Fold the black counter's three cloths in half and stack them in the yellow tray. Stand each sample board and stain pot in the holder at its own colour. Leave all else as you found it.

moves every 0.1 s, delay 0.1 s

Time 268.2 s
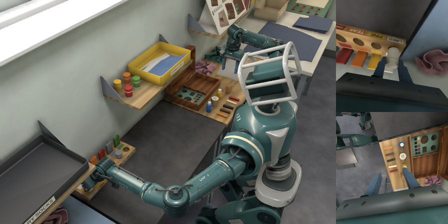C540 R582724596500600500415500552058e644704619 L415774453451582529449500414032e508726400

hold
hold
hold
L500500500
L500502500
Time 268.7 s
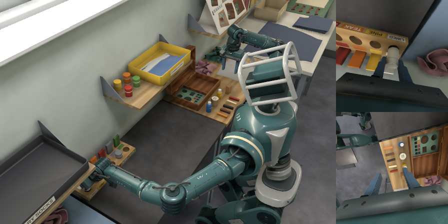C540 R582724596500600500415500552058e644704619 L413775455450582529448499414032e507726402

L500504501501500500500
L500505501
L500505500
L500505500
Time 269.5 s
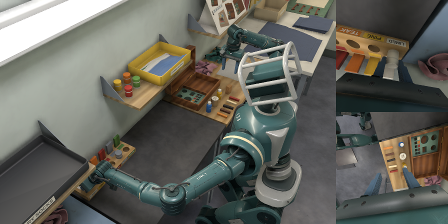C540 R582724596500600500415500552058e644704619 L413779455450582530448500414032e506727402

L500505500
L500505500
L500505500
L500505500
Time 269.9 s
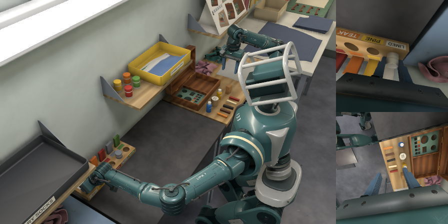C540 R582724596500600500415500552058e644704619 L413781455450582530448500414032e506728402

L500500500
hold
hold
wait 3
L500500500500500500510
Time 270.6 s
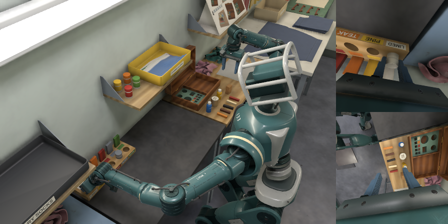C540 R582724596500600500415500552058e644704619 L413781455450582530448500414032e506728402

L500500500500500500509
hold
hold
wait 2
L505491497
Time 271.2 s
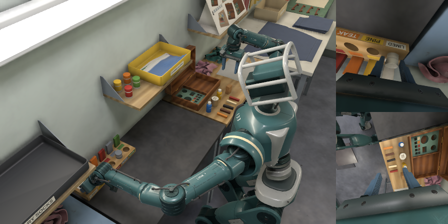C540 R582724596500600500415500552058e644704619 L413781455450582530448500414041e506728402

L511482493
L518473490
L523470490500500500503
L529470493
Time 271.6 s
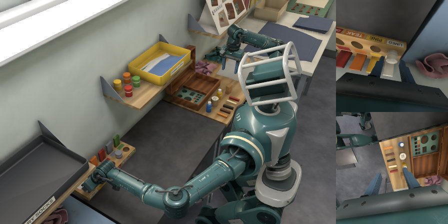C540 R582724596500600500415500552058e644704619 L418775452450581530449500414041e510727398

L534472496499500500503
L537473501
L537473504500500499500
L535473506
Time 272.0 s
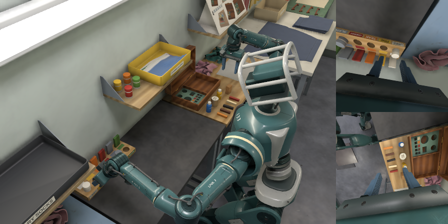C540 R582724596500600500415500552058e644704619 L432762451450582529449499414045e519726389

L533471506
L532470507
L532469508
L532468509
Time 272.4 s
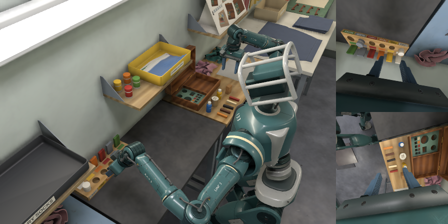C540 R582724596500600500415500552058e644704619 L447749453450582529449500414045e524725385

L532468511
L530467513
L528467515
L525467517
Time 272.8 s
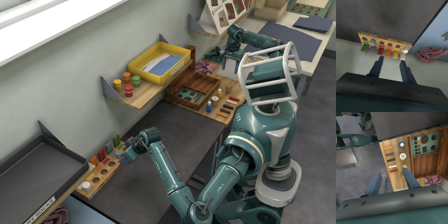C540 R582724596500600500415500552058e644704619 L461735458450582529449500414045e524724385

L522467519
L519466521e481482519
L516466524500500500500e481478521
L515463526
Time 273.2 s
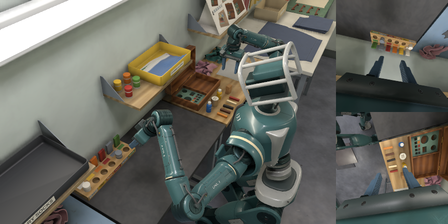C540 R582724596500600500415500552058e644704619 L471721466451582530448500414045e517719391

L514462528
L513462530
L513463530
L511467530e492469531
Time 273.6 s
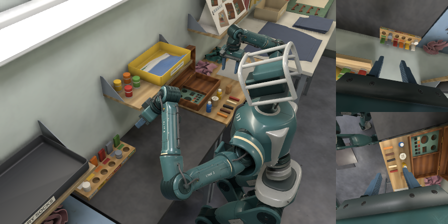C540 R582724596500600500415500552058e644704619 L477704478451582529448500414045e508707404

L509472529e498469525
L506480528e500474522
L501488527e501479520
L492492530e500483521
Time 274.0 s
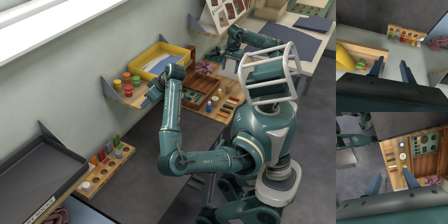C540 R582724596500600500415500552058e644704619 L481692490451582529448500414045e506694416

L483493534e497486526
L474495537e495489532
L469497538e494492535
L472499531e495496530
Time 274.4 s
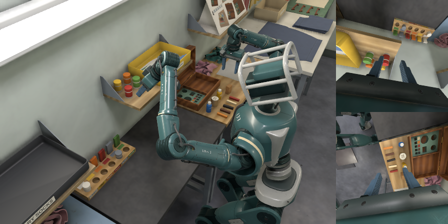C540 R582724596500600500415500552058e644704619 L474689505451582529449500414045e505688428

L480500521e497498521
L489500511e499499510
hold
hold
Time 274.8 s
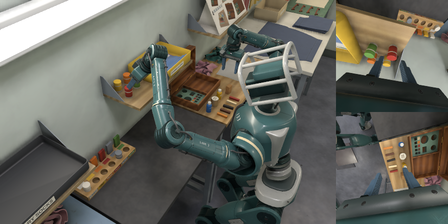C540 R582724596500600500415500552058e644704619 L465688515451582529449500414045e504686438

hold
L498502500
L497505501
L495509502
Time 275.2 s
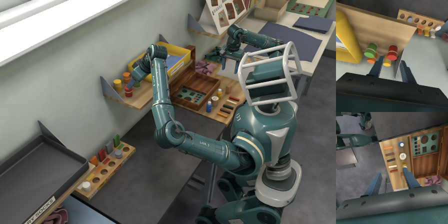C540 R582724596500600500415500552058e644704619 L465689515451582529449500414045e504686438

L494511503
L493512504
L493511504501500500500
L494511504
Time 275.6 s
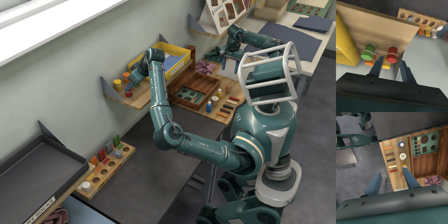C540 R582724596500600500415500552058e644704619 L462693516451582529449500414045e502688438

L494510504
L495508503
L496506502
L498503501
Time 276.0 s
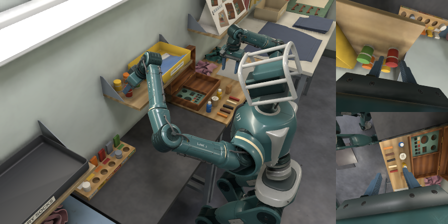C540 R582724596500600500415500552058e644704619 L459697518451582530449500414045e501691438

hold
hold
L500500500500500500477
hold
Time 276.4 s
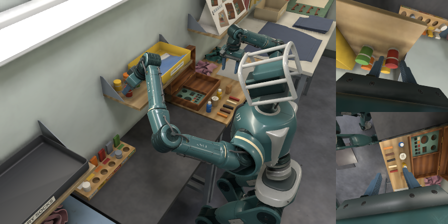C540 R582724596500600500415500552058e644704619 L459698518451582530449500414045e501691438

hold
hold
hold
hold
L502490499
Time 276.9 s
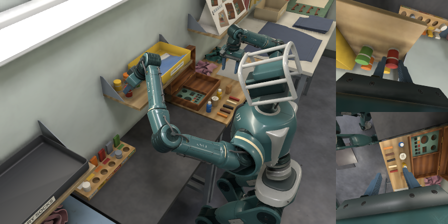C540 R582724596500600500415500552058e644704619 L459698518451582530449500414032e501691438

L504482497
L511486492
L518496484
L527500474e505501472
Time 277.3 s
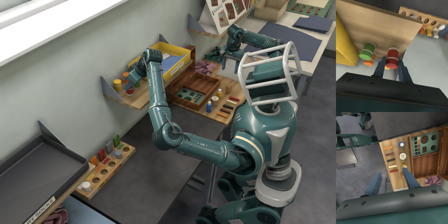C540 R582724596500600500415500552058e644704619 L461693516451582530449500414032e502689438

L534500467e508502466
L535500465e508505467
L532501465e508506469
L523503470
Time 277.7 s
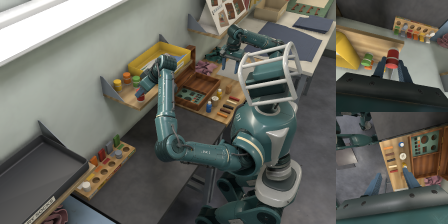C540 R582724596500600500415500552058e644704619 L475693503450581530449500414032e505691424

L514505475
L506515479
L501526481
L498536482
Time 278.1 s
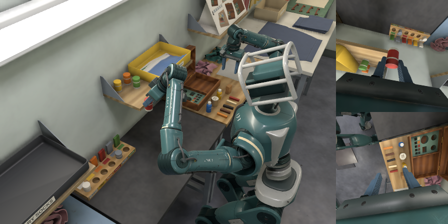C540 R582724596500600500415500552058e644704619 L482696492450582530449500414032e507695414

L497542482
L496544483
L495543485
L492539488
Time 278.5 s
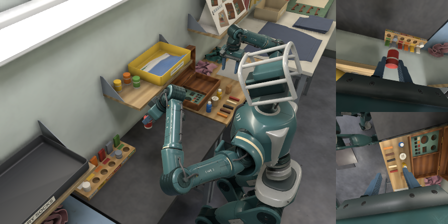C540 R582724596500600500415500552058e644704619 L481714484451582530449500414032e509707403

L490537490
L487536493
L483536495
L480536498
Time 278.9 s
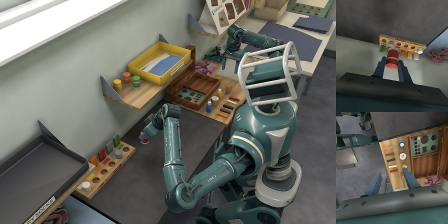C540 R582724596500600500415500552058e644704619 L476731480451582530449500414032e513716395

L479535500
L477534501500501500500e501506499
L476534502e499503502
L476532504
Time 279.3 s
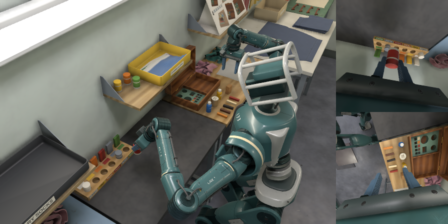C540 R582724596500600500415500552058e644704619 L467746480451582530448500414032e515721393

L476530505
L475527506
L473525507
L471524509
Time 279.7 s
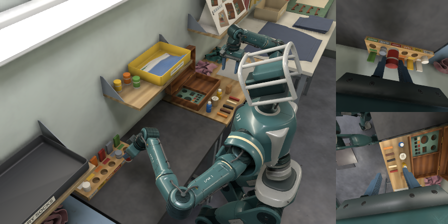C540 R582724596500600500415500552058e644704619 L456760481451582530448500415032e512722396

L469522511
L469521513
L470520515
L477515513
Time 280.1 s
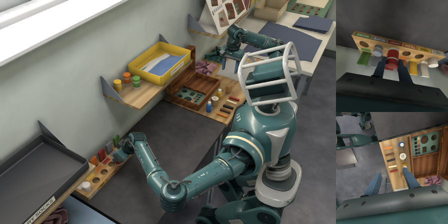C540 R582724596500600500415500552058e644704619 L443770486451582530448500415032e506723403

L485510510e491499515
L492504505
hold
hold
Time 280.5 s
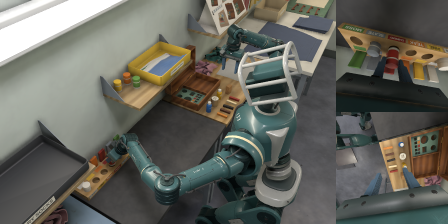C540 R582724596500600500415500552058e644704619 L435775490451582530448500415032e502723410

hold
L500501500
L500502500499499500500
L500504500
L500505500499500500500
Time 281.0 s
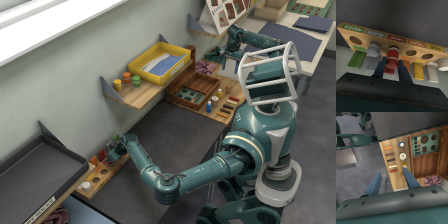C540 R582724596500600500415500552058e644704619 L435776490451582529449500414032e502724410

L500506500
L500506500
L500506500
L500505500
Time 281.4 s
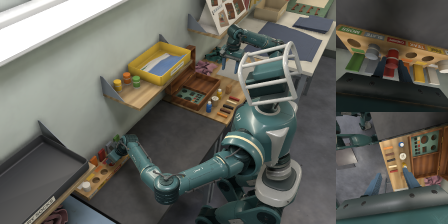C540 R582724596500600500415500552058e644704619 L435778490451582529448499414032e501724410

L500505500
L500506500
L500506500
L500505500
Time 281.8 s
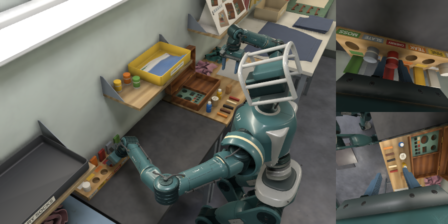C540 R582724596500600500415500552058e644704619 L435781490451582529449499414032e501725411

L500505500
L500505500
L500500500
hold
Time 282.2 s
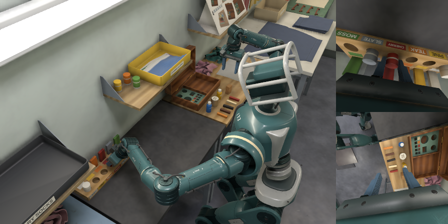C540 R582724596500600500415500552058e644704619 L435782490450582529449499414032e501726411

hold
hold
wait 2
L500500500500500500510
L500500499500500500509
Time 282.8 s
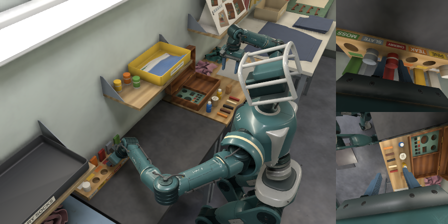C540 R582724596500600500415500552058e644704619 L435782490451582529449499414032e501726411

hold
L500500500
hold
hold
L505491497
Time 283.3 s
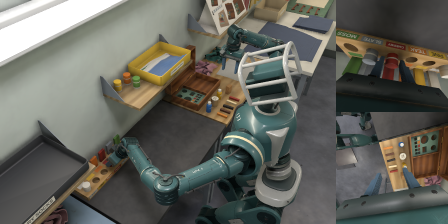C540 R582724596500600500415500552058e644704619 L435782490451582529449499414041e501726411

L511481494
L518472491
L524469490500500500503
L529469491500501500500
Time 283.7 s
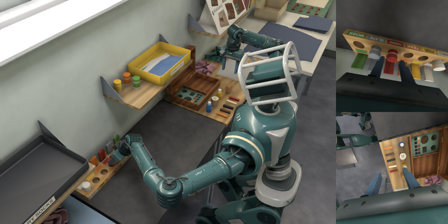C540 R582724596500600500415500552058e644704619 L441773487451582529449499414041e504724406

L533471494500501500503
L535471496501501500500
L535471498
L533470500500501499500
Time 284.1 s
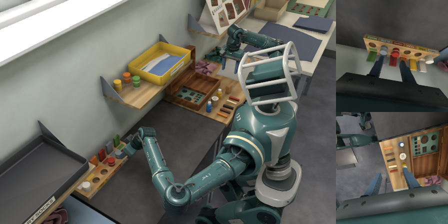C540 R582724596500600500415500552058e644704619 L455760484451582530447500415044e509722399

L531468501
L531467502500502500500
L531466503e502488499
L530465504
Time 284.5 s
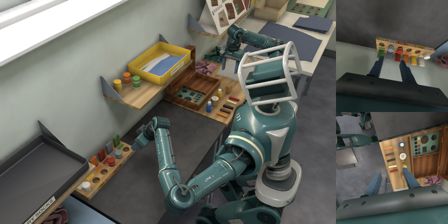C540 R582724596500600500415500552058e644704619 L469746485451582531446500416044e512720396

L530463506500501499500
L527464508500502499500
L524463510500502500500
L519463514499502500500
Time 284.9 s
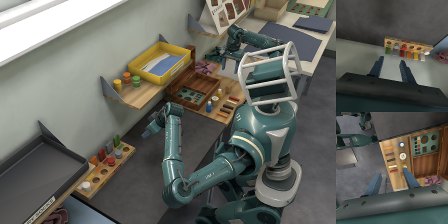C540 R582724596500600500415500552058e644704619 L482730488452582532444500417044e510713399

L515462517
L513460520500502499500e493471526
L512456523
L510455525500502500500
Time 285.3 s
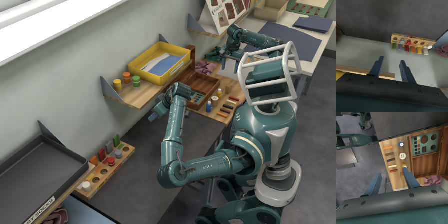C540 R582724596500600500415500552058e644704619 L488712495454582533442500419044e507703409

L509457526
L507462525501502500500
L505470524
L500480523500502501500
